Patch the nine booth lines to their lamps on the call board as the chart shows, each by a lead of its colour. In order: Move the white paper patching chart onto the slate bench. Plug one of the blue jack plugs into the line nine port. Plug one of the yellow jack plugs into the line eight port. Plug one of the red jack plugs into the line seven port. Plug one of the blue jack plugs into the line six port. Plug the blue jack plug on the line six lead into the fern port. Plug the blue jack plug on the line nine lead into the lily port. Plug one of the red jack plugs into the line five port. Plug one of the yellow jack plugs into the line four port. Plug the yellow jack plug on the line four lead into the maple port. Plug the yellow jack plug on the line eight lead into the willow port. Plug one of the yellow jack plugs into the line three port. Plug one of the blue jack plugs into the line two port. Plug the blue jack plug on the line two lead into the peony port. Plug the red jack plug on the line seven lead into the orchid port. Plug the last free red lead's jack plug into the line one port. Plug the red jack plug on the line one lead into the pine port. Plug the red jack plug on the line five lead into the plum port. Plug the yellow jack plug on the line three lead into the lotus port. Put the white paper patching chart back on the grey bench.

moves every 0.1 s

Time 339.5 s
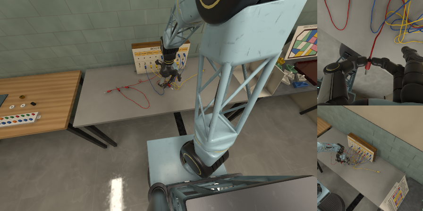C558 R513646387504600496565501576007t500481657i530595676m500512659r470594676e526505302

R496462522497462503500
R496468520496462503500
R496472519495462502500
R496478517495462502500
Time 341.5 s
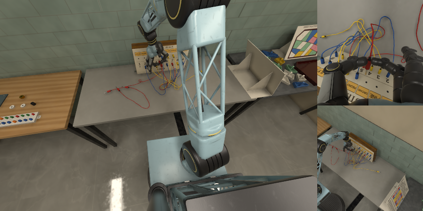C558 R499645435527596507411528463007t500481657i530595676m500512659r470594676e516522336

R493527540502488499500
R495516530502494500500
R497509520
R498504510
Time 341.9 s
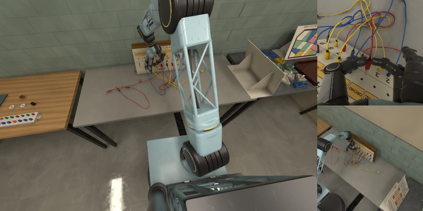C558 R497653448527596511417529453007t500481657i530595676m500512659r470594676e514530347

R500501504
hold
hold
hold
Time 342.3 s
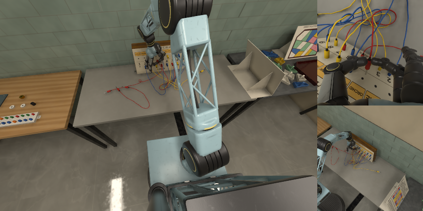C558 R497653450527596512417529453007t500481657i530595676m500512659r470594676e514531347

R499499500501501501500
R498499501502503501500
R498500501503505501500
R497500501503506501500
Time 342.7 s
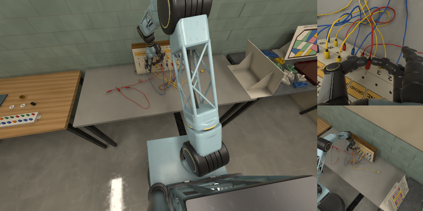C558 R496653450526596513414530458007t500481657i530595676m500512659r470594676e513531347

R498500501503507501500
R499499501504507501500
R499500502503505500500
R498499503
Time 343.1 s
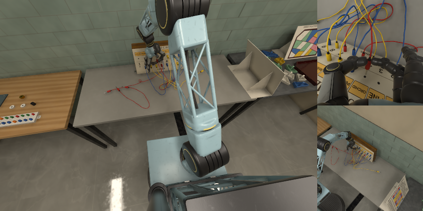C558 R495653451527595515411531467007t500481657i530595676m500512659r470594676e512530346

R498500505
R499500505
R500500505
R499500505
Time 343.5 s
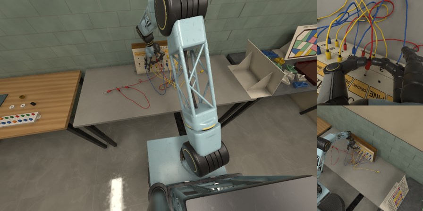C558 R495653453527595515411531467007t500481657i530595676m500512659r470594676e511532347

R499500505
R499501505
R500501505
R500501504
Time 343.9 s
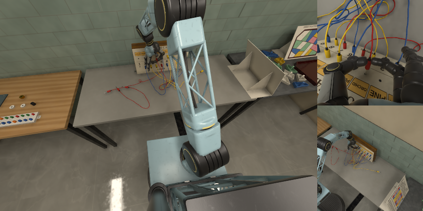C558 R495653455527595515411531467007t500481657i530595676m500512659r470594676e511533349

R499501504
R499500505
R499499506
R499499506t500509494i500499500m500487494r500499501
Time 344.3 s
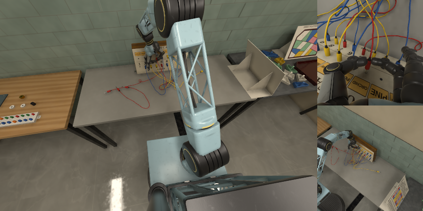C558 R494653457527595515411531467007t500481657i530595676m500512659r470594676e510535350

R499499505t500506497i500497501m500493498r500498501
R499500506t500506496i500499500m500492497r500499501
R499500506t500508496m500489495
R499500504t500509495m500486493r500501500
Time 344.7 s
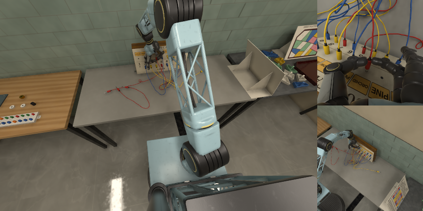C558 R494653459527595515411531467008t500482657i530593677m500513661r470593677e510536352

Rt500510494i500501500m500484491
Rt500511494m500482490
Rt500512493i500501500m500480488
Rt500509495m500485492
R500500500t500503498m500495497
R500500500501501501500t500499500m500501500
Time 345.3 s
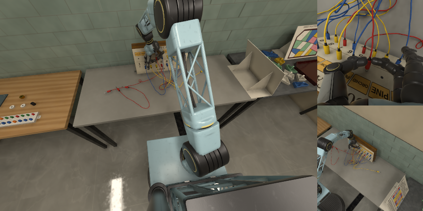C558 R494653459527595515411531467008t500481657i530595676m500513661r470594677e510536352

R501500498503501502500i500499500
R502501497505501502500t500499500m500501500
R502502496506501502500t500499500
R502503497505500502500t500496500m500503500
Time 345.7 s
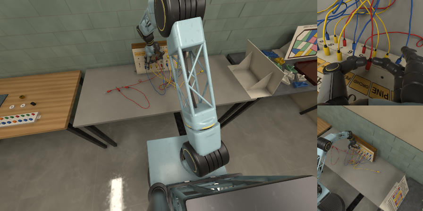C558 R494654458525595520409530470011t500480657i530594677m500515661r470594677e511533349

R501502498503500501500t500495500m500504499
Rt500494500
Rt500498501i500513494m500504500r500513494
Rt500501501i500520489m500502500r500519489
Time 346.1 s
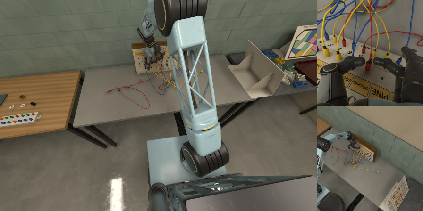C558 R494654458524594523409530471020t500475657i530596676m500518660r470596676e511532347

Rt500504501i500529481m500498500r500528481
Rt500507501m500494500
hold
Rt500505500m500494499
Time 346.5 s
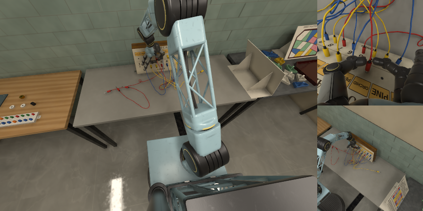C558 R494654458524594523409530471012t500480658i530623658m500515661r470623658e511532347

Rt500499500m500494500
Rm500498500
Rt500504497i500498502m500492495r500498502
Rt500511494i500493506m500485489r500495504
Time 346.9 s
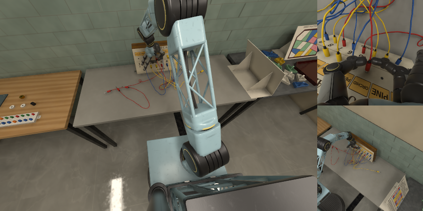C558 R494654458524594523409530471009t500480658i530624657m500512660r470624657e511532347

Rt500515492m500479485r500492506
R500500501t500514493i500492506m500479487r500492506
Ri500492506r500492506
Rt500513493i500492506r500492505
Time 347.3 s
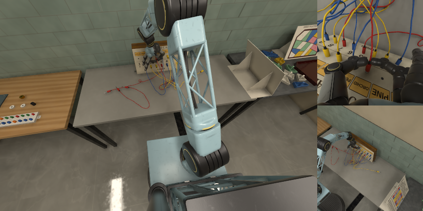C558 R494654458524594523409530471004t500483657i530615664m500510658r470615664e511532347

R499500502t500514493i500492505m500479487r500492505
R499500504i500492505r500492505
R499500506i500492505r500494504
R498500508501500500500i500492505r500494504
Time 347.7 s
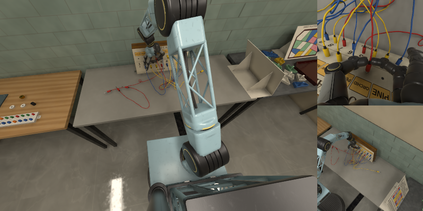C558 R495655458524594523409530471004t500483657i530606671m500510659r470606670e511532348

R498500509i500492505r500494504
R497499510i500494503r500493504
R498500510500500500500r500493504
R498500509r500494503
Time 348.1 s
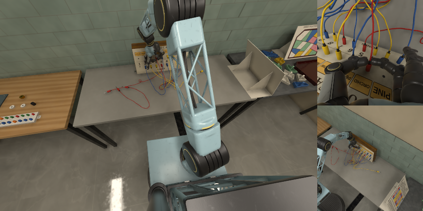C558 R494654461524594524409531472004t500483657i530598675m500510659r470599674e510534349

R498500509i500498501
R498500510501500500500
R497500512
R497499514
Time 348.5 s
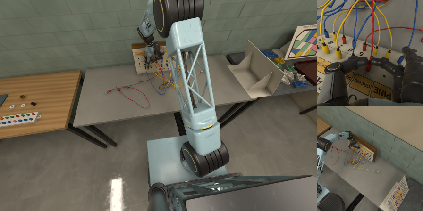C558 R494654462524594524409531473004t500483657i530596676m500510659r470595676e510534350

R497499516501501500500
R500502502500500500500
hold
hold
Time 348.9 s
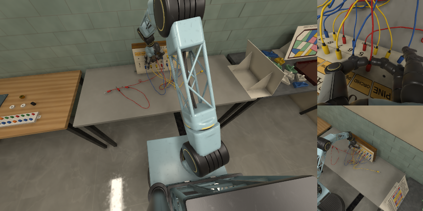C558 R494655461524594525409531473003t500484657i530596676m500510659r470595676e510533349

hold
hold
R499501503t500512493i500501499m500480488r500501499
R499501502t500505497i500512493m500492494r500512494
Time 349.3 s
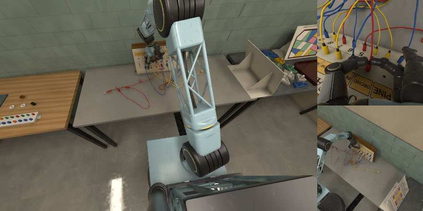C558 R494655461524594525409531473003t500483657i530596676m500510659r470596676e510533349

Rt500495501i500522486m500507500r500520488
R500501501t500491502i500521487m500513501r500526483
Rt500490503i500519487m500514502
R500500500t500491502m500512502r500512491
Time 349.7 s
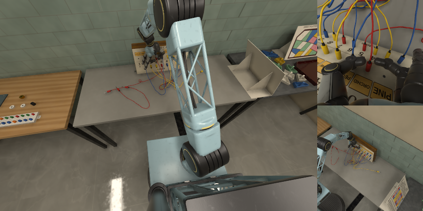C558 R494655461524594525409531473023t500476658i530620661m500522660r470621660e510533349

R497493496t500495500i500506494m500504501
R492488490t500498499
R482489482499498502500t500501499
R473496477498497503500m500499500
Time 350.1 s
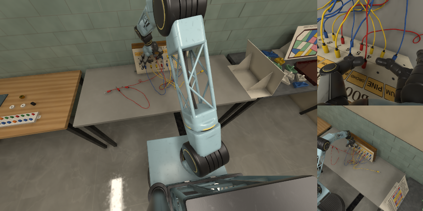C558 R489651456522594524409529471028t500473658i530624657m500524660r470625657e510531346

R461509474496495504500i500500501
R452520472496494505500
R447524471496493505500i500500501
R448523470496493505500
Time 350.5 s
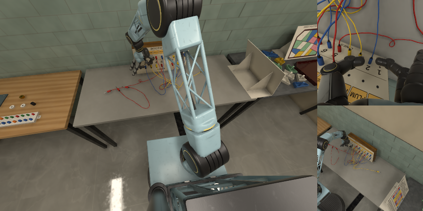C558 R469659444515597521410522461027t500474658i530625657m500524660r470625657e506531344

R447522468495493505500
R446522468495493505500
R447521468496492505500
R447520467496491505500
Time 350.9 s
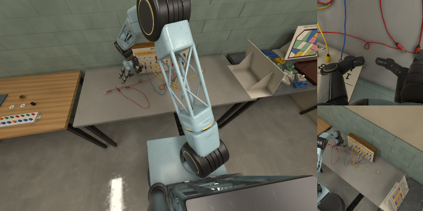C558 R446668431506598516414514451027t500474658i530624658m500524660r470625657e500534344

R447520467495491504500i500501499
R446520468495492504500
R446519469494492505500e481515505
R448517469494491505500
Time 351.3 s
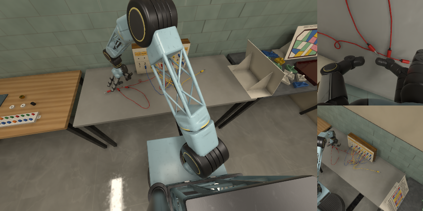C558 R424676418499600509420505440027t500474658i530624658m500524660r470625657e492539346

R456517474495492504500
R465518479496494504500
R479518488497497503500
R490514495
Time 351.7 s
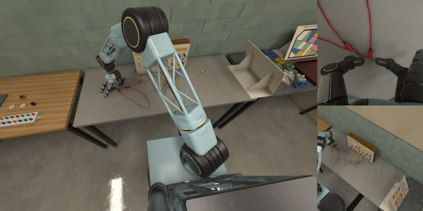C558 R411684410495600504425499434027t500474658i530623658m500524660r470625657e486546349

R498509499499499501500
R501504499
hold
hold
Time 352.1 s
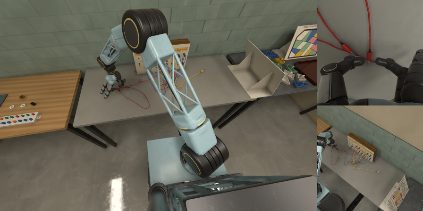C558 R410685410495600503425498434027t500474658i530623658m500524660r470625657e486547350

hold
R499504498499501501500
R499508496499502503500
R499511495499502503500
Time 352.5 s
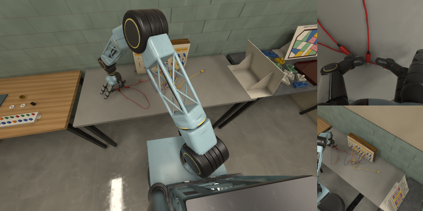C558 R410688409492600502424496435027t500474658i530623658m500524660r470625657e487548351

R499512496499501503500
R499514497
R499515499499500501500
R498510498
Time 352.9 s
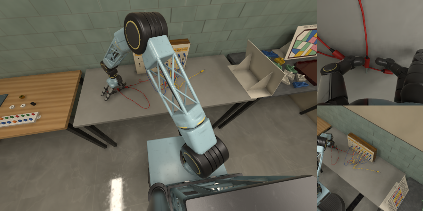C558 R409693408490600501424493435027t500474658i530623658m500524660r470625657e486550353

R498505498
R498502497
R498503498
Rt500500501
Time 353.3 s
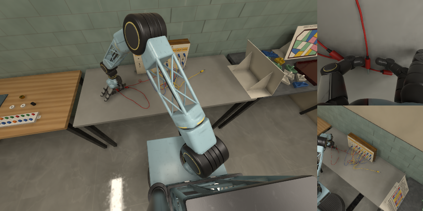C558 R408694407490600501424493435026t500474657i530623658m500524660r470625657e485551353

R499502499
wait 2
R500501497500498500500t500503501m500496500
R500500495500497500500t500504501m500495500
R500501495499496500500m500495500
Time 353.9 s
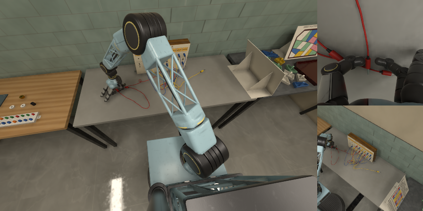C558 R408694406491600501425494434022t500476657i530623658m500521660r470625657e486550353

R500503498499496500500t500504501m500495500
R500503500500497500500t500503500m500495499
Rm500495500
Rt500502501m500495500
